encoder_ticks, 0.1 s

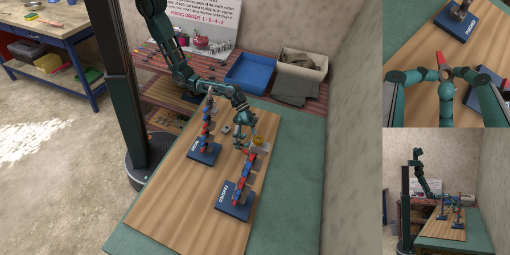R joints 38 23 79 -25 -46 158, 438 -443 93, -19 -65 -74, -92 38 -10, 27, tips 0 -23 142, 19 11 156, 19 -11 99. Torso joints 703. Base. Camera 159 -1014 842, 7 68 -73, 100 -9 2
2484,2308,2946,1764,1524,3844,27,0,-23,142,19,11,156,19,-11,99,703,0,0,2048

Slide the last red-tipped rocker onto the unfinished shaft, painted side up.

2467,2324,3056,1737,1380,3854,24,0,-21,141,16,9,154,19,-10,99,703,0,0,2048
